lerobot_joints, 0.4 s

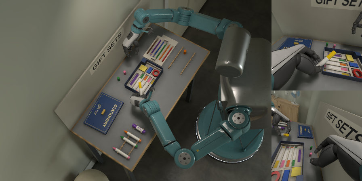R joints 86 34 -42 79 78 -82 11, 644 -165 147, -16 30 -94, 87 49 1, 12, tips 15 28 125, 15 66 125, 6 44 74. L joints 91 40 -73 102 72 -58 78, 590 54 83, -19 -62 -76, -97 1 23, 10, tips 15 -34 124, 24 -59 125, 6 -59 125. Torso joints 163. Base. Camera 454 780 1799, 9 -40 -91, -100 -7 -7
{"right_j1.pos": 85.8, "right_j2.pos": 33.6, "right_j3.pos": -41.5, "right_j4.pos": 79.5, "right_j5.pos": 78.4, "right_j6.pos": -82.2, "right_j7.pos": 11.4, "right_grip.pos": 12, "right_thumb_x.pos": 14.9, "right_thumb_y.pos": 28.0, "right_thumb_z.pos": 124.5, "right_index_x.pos": 15.4, "right_index_y.pos": 65.6, "right_index_z.pos": 125.4, "right_middle_x.pos": 6.1, "right_middle_y.pos": 43.6, "right_middle_z.pos": 74.4, "left_j1.pos": 91.3, "left_j2.pos": 39.6, "left_j3.pos": -73.4, "left_j4.pos": 101.9, "left_j5.pos": 72.3, "left_j6.pos": -58.4, "left_j7.pos": 78.5, "left_grip.pos": 10, "left_thumb_x.pos": 15.0, "left_thumb_y.pos": -34.1, "left_thumb_z.pos": 124.1, "left_index_x.pos": 24.3, "left_index_y.pos": -58.8, "left_index_z.pos": 125.4, "left_middle_x.pos": 5.7, "left_middle_y.pos": -58.8, "left_middle_z.pos": 125.0, "t1.pos": 162.9, "forward.pos": 0.0, "left.pos": 0.0, "turn_left.pos": 0.0}

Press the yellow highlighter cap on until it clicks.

{"right_j1.pos": 86.0, "right_j2.pos": 33.7, "right_j3.pos": -41.5, "right_j4.pos": 79.4, "right_j5.pos": 78.4, "right_j6.pos": -82.3, "right_j7.pos": 11.3, "right_grip.pos": 12, "right_thumb_x.pos": 15.0, "right_thumb_y.pos": 27.3, "right_thumb_z.pos": 124.9, "right_index_x.pos": 15.3, "right_index_y.pos": 64.7, "right_index_z.pos": 125.3, "right_middle_x.pos": 5.9, "right_middle_y.pos": 43.5, "right_middle_z.pos": 74.1, "left_j1.pos": 101.7, "left_j2.pos": 20.9, "left_j3.pos": -78.5, "left_j4.pos": 82.5, "left_j5.pos": 82.8, "left_j6.pos": -76.9, "left_j7.pos": 53.5, "left_grip.pos": 0, "left_thumb_x.pos": 16.9, "left_thumb_y.pos": -49.2, "left_thumb_z.pos": 119.2, "left_index_x.pos": 23.1, "left_index_y.pos": -52.0, "left_index_z.pos": 123.0, "left_middle_x.pos": 6.2, "left_middle_y.pos": -51.5, "left_middle_z.pos": 122.1, "t1.pos": 162.9, "forward.pos": 0.0, "left.pos": 0.1, "turn_left.pos": 0.0}
